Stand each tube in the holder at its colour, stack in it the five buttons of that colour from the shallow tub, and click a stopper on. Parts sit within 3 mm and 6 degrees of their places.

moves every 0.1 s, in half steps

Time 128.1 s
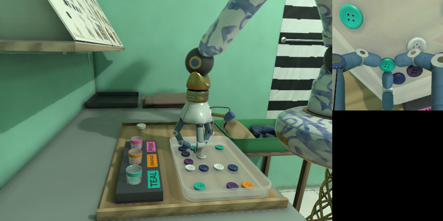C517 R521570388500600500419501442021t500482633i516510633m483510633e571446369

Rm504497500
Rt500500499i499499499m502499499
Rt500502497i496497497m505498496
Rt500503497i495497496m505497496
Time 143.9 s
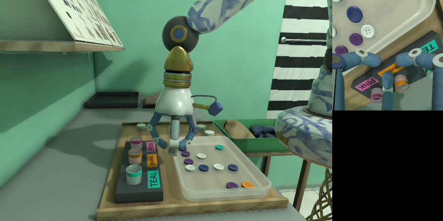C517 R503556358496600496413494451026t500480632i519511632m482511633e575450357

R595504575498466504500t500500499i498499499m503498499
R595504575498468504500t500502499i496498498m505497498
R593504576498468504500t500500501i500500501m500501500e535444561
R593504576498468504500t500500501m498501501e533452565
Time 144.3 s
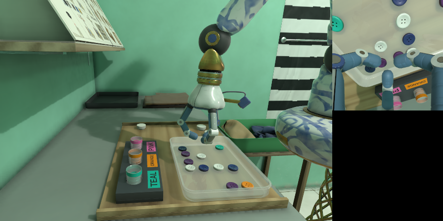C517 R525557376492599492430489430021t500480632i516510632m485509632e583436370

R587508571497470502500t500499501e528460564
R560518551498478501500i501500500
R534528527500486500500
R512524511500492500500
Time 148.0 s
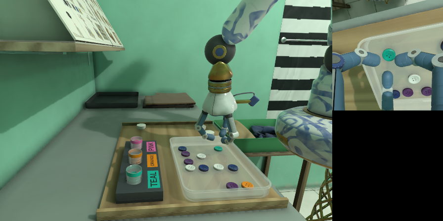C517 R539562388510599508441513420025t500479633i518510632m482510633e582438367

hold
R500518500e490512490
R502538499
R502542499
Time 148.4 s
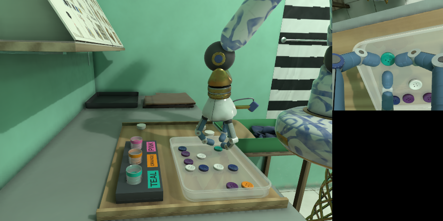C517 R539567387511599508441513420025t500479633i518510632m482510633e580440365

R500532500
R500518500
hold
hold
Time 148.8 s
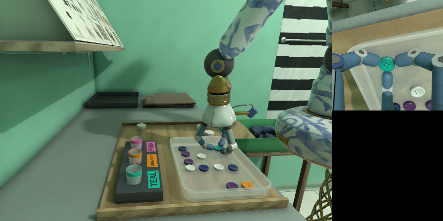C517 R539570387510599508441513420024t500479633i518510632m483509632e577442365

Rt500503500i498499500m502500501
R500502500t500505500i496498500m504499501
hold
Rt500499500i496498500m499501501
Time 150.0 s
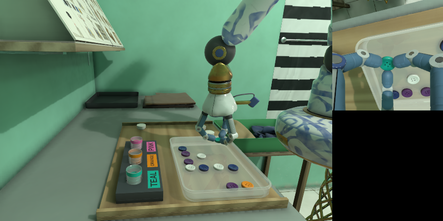C517 R538561387510599508441512420019t500482632i515509632m485509632e582438366

R455444463498500504500
R432466445498500504500e497512478
R418484435496500505500e477532470
R411496428
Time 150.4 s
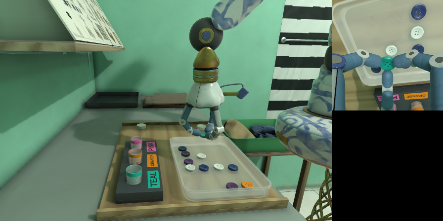C517 R523555375507600506441509420019t500482632i515509632m485509632e582440363

R411498428496500505500
R412498427495500506500
R411496426495500506500
R409496427495500506500
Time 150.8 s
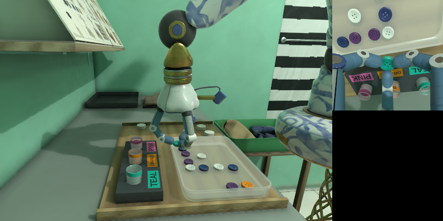C517 R505554360504600504441506419019t500482632i515509632m485509632e574450358

R409498427495500506500
R409498430495500506500e453572489
R416500432495500506500
R438510450
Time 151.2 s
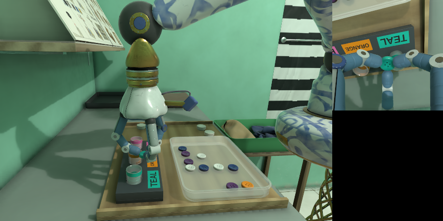C517 R487553345501600501441502419019t500482632i515509632m485509632e564465356

R462518470t500502499i497497498m504497497
R482516488497500502500
R492508496
hold
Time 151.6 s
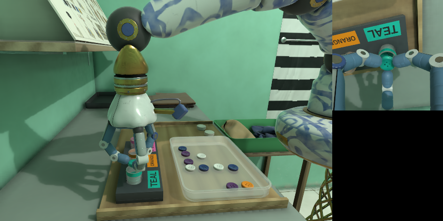C517 R484556342500600500441500419019t500482633i515508632m485508631e560471356

hold
hold
R500508500
R503518500
hold
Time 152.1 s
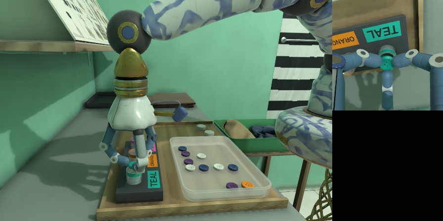C517 R484558343500600500441500419019t500482633i515508632m485508631e560472356

hold
R500500500
hold
Rt499500500i502501499m498501499
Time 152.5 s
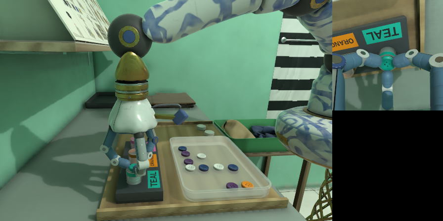C517 R484559343500600500441500419019t500482633i515508632m485508631e560472356

hold
Ri503502502m497502502
Ri503502502m497502502
Ri503502502m497502502
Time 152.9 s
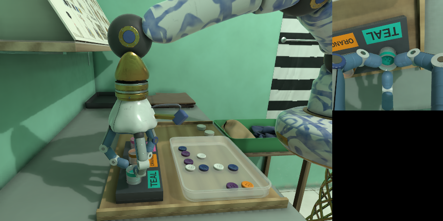C517 R484559343500600500441500419023t500482633i518510633m482510632e560472356

Ri503502502m497502502
Ri503502502m497502502
Ri503502502m497502502
Ri503502502m497502502
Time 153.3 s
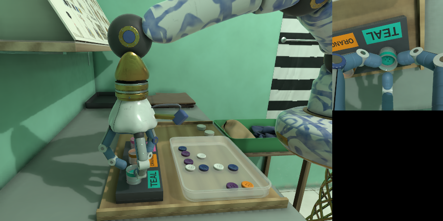C517 R484559343500600500441500419029t500482633i522512635m478512635e560472356

Ri503502502m497502502
Ri503502502m497502502
Ri503502502m497502502
Ri503502501m497502501
R501496502t500498500i505503498m504498496
R508486501501498502500i499500495m504498496
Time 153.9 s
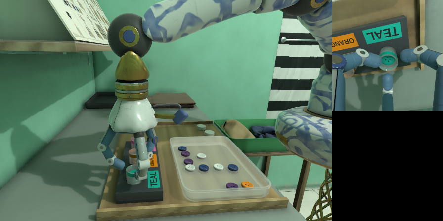C517 R484559343500600500441500419035t500481633i526515637m475514636e560472356

R523476501501494502500i495497495
R555482505504490502500i493496497m505497498
R583494510506488501500m504498499
R601502512507486503500i496498500e576426476
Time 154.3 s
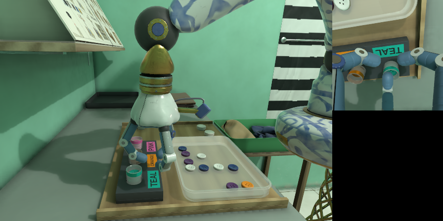C517 R497556344498600502447501415027t500480633i521512632m481511632e569460353

R604504512507484503500t500499500i499500500e577430480
R605504514507484503500t500502498i497498498m503498498e575436489
R605504514507484503500t500499500i499500500m500499500e571442497
R604504512507484503500t500501499i497498499m503498499e570448499
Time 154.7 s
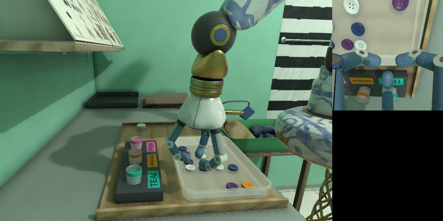C517 R518557347494600506457503410024t500480632i518511632m483509632e584447351

R603504511507484503500t500499501i500500501m499501501e568454503
R601506512507486503500t500501500i499499500m501500500e563460507
R594510512506486501500t500500501i500500501m499501501e556468507
R565518508504490499500e530486498
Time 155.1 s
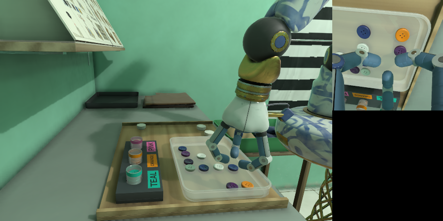C517 R538558350491599509467505406023t500480632i518510632m483510632e598438353

R530526504504494499500
R508520501
R503508500m499500500
hold
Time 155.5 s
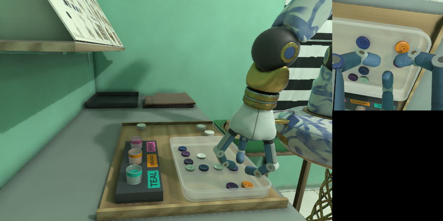C517 R540562350491599510468507405024t500480633i518510633m483510632e599438351

R500500500
hold
hold
R500514503
R501528504
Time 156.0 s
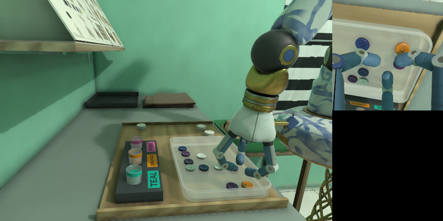C517 R540564350491599510468507405024t500480633i518510633m482510632e598439351

R501534504
R501530502
R500520500
R500512500
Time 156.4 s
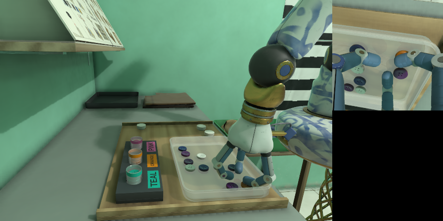C517 R541569351491599510468507406023t500480633i516509631m482510632e595442349

R499506508
R498504514
R497504517i503501503
R497502517i503502504
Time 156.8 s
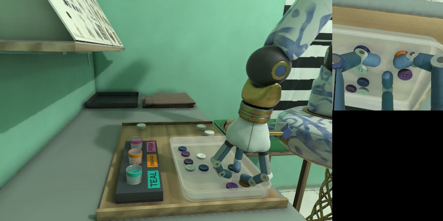C517 R540569353491599510468507405022t500480633i515509630m482510632e593441350

R497502517i504502504
R497502517i504502504
R498502511i505502505
R499500506i505503505
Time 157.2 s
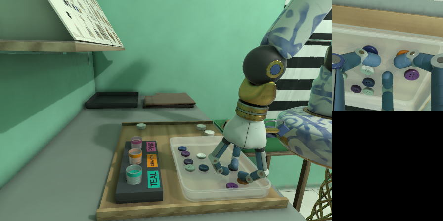C517 R540569355491599510468507405023t500480633i516509631m482510632e592441352

R500494503i505503505
R500490503i505502504
R500492500i505502503
R500496500i502500501
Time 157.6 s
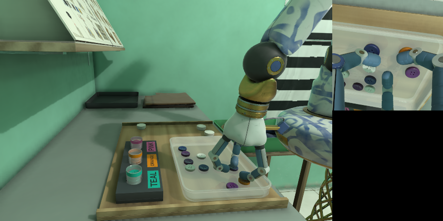C517 R539567356491599510468507405027t500480633i521512636m482510632e593440353

Ri498499498
Ri497498497
R502496499499500498500
R504480495495504493500
R506466488491510487500
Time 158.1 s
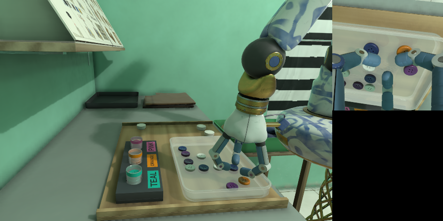C517 R540566355493599509467506406025t500480633i518510633m482510632e594439354

R514472478486514480500
R518488470485514479500
R512498479490510485500
R506500491
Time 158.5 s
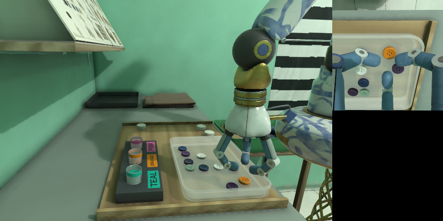C517 R543562350506600500459503409025t500480633i518510633m482510632e591437357

hold
R500500500499500498500
hold
hold
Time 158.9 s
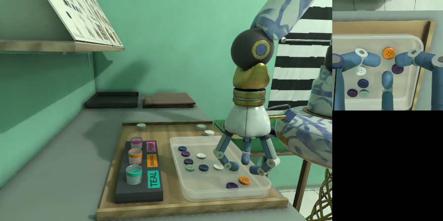C517 R543562350507600500459503409025t500480633i518510633m482510632e591438358

R503518498498500494500
R505536497499500488500e471528484
R504542499e470532482
R502534499e479522488
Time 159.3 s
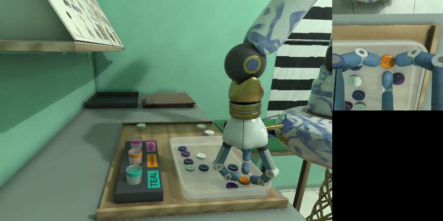C517 R544569350513599500459505409025t500480633i518510633m482510632e587442355

R501518502e489512495
hold
R501502502499500498500
Rm499501502
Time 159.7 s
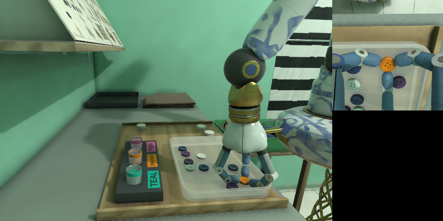C517 R544570350513599499459504409024t500480633i518510633m483510631e585443355

hold
Rt500502500i497499500m501500502
Rt500505500i495498500m503498501
Rm503498501
Rt500499500i499500500m501499501
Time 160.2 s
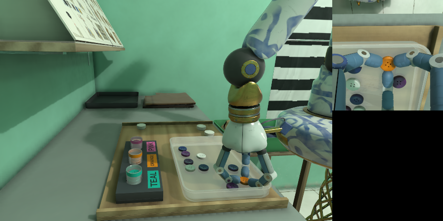C517 R544570350513599499459504409019t500483633i516509633m485509632e585443355

Rt500501499i497498498m502499499
Rt500502498i495497496m504498497
R500502500
R500494500i496497497m503498498
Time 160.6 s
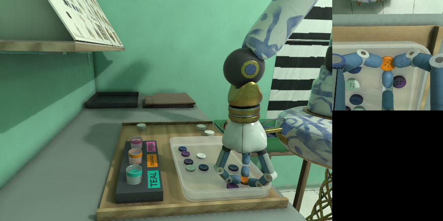C517 R544570349513599499459504409019t500482632i515509632m485509631e585443355

R501484502
R501464502
R497448502501500502500
R481440504
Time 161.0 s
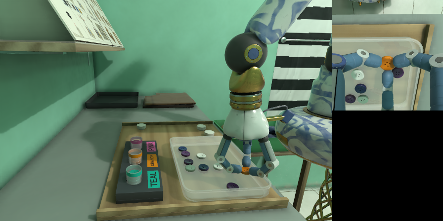C517 R544562350512599499459504409019t500482632i515509632m485509632e588439357

R459442507501500504500
R429460513501500504500
R408480518502500506500e462524498
R396494519500500507500e449538494
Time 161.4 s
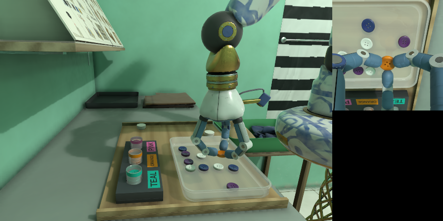C517 R531555352510600500459504409019t500482632i515509632m485509632e586440359

R395496520500500507500e444542498
R395496520500500507500e443544503
R395496520500500507500e441546507
R395496520500500507500e442550511
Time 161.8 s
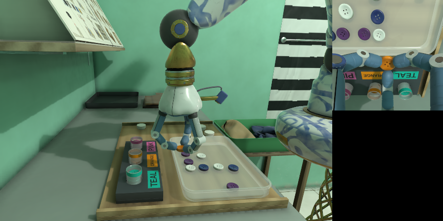C517 R506554357505600500459502409019t500482632i515509632m485509632e574449359

R395496520500500507500e441554517
R396498519499500508500e443558520
R403498519499500508500
R429508513
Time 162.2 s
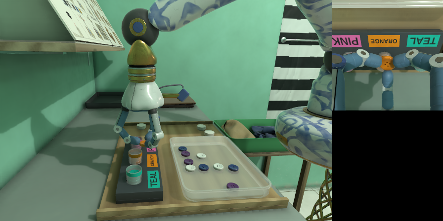C517 R485554361501600500459501409019t500482632i515509632m485509632e562461363

R459518507
R482516503500500503500
hold
R499500498500500503500
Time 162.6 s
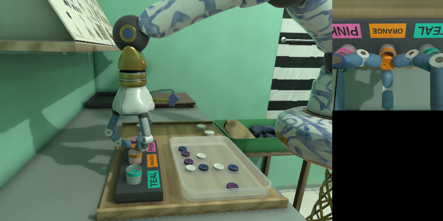C517 R482556361501600500459500409019t500482632i515509632m485509632e558467365

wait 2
Ri497497498
R501502502
R501510502
R502516503
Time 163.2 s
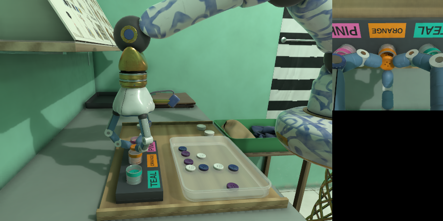C517 R482557361500600500459500409019t500482633i515508632m485509632e558466365

R504512502
hold
R500500500
hold
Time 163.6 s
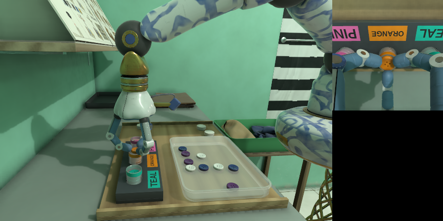C517 R482559361500600500459500409019t500482633i515508632m485509632e558467365

hold
Rt499500500i502501499m498501499
hold
Ri503502502m497502502
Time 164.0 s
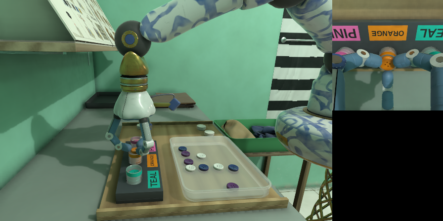C517 R482559361500600500459500409020t500482632i516509631m484509631e558467365

Ri503502502m497502502
Ri503502502m497502502
Ri503502502m497502502
Ri503502502m497502502
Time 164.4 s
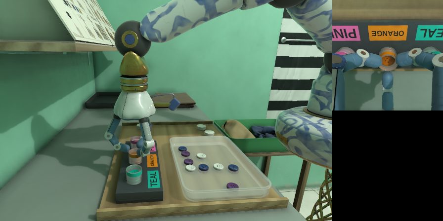C517 R482559361500600500459500409025t500482633i519511634m481511633e558467365

Ri503502502m497502502
Ri503502502m496502502
Ri503502502
Ri503502502m496502502
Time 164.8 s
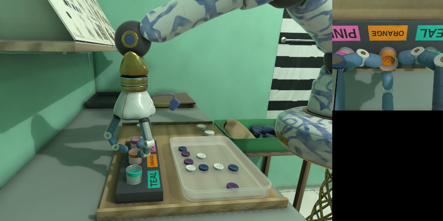C517 R482559361500600500459500409030t500482633i522513636m478513635e558467365

Ri504502501m496502501
R500498503t500495500i497498496m503498497
R498488511500504500500t500489500i500500495m500500496
R498478526500508500500i500500496m500500497
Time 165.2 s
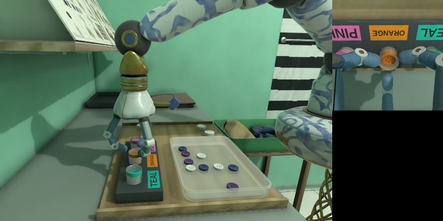C517 R482558362500600500458500409034t500478633i523513634m477513634e558466365

R497482558500512500500
R495492587500518500500i502501500
R493500605500522500500
R493500605500522500500e484498540
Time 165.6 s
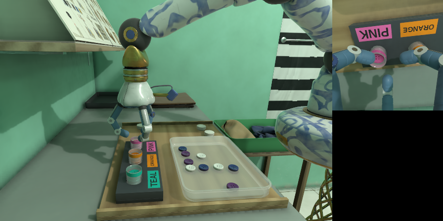C517 R481556378499600500448499415041t500471633i525514633m475514633e557464372

R494500607500522500500e483504539
R494500607500522500500
R493500608500522500500
R493500608502522499500
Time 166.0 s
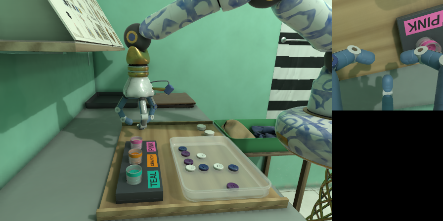C517 R479556400500600499435499424041t500471633i525514633m475514633e553464381

R493500605502522499500
R494502602500522500500
R494508599501522502500
R496518588501520502500
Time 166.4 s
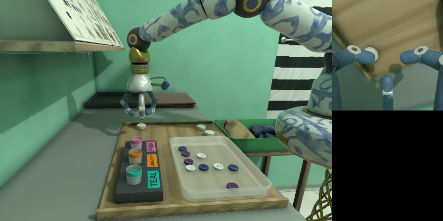C517 R478557422500600500424500435041t500471633i525514633m475514633e549468393

R498528556500514500500
R497532524500508500500e489528508
R499522506e492518496
R500510500501502502500e498504497
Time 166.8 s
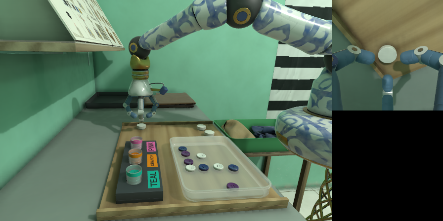C517 R477562429500600500419500441041t500471633i525514633m475514633e547473397

hold
hold
hold
R500512500
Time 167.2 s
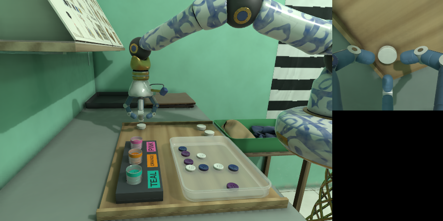C517 R477562429500600500419500442041t500471633i525514633m475514633e547473397

R498524501
R498530501
R500528500
R502516499
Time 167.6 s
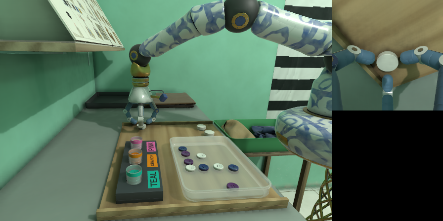C517 R477568429500600500419500442041t500471633i525514633m475514633e546476398

hold
hold
Rt500504500i497499500m503498500
Rt500506500i496498500m505497500
Rt500506500i496498500
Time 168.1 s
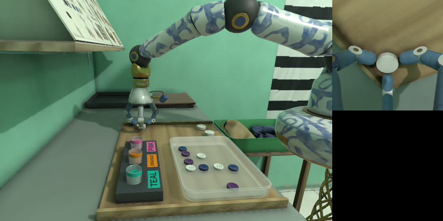C517 R477569429500600500419500442037t500474633i523514633m477513633e546476398

Rt500504500i496497500m505497500
Rt500503500i496497500m505497500
Rt500499500i496497500m502499500
Rt500497500i495498500m500500499
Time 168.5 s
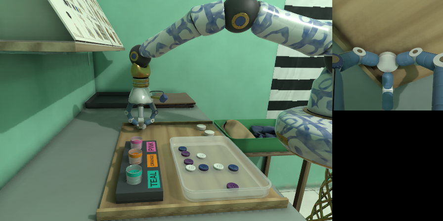C517 R477568429499600500419500442028t500477633i519511633m481511634e546476398

Rt500500499i498499499m503498498
R500502500t500503498i496498497m506497496
Rm506497497
Rt500504498i496498497
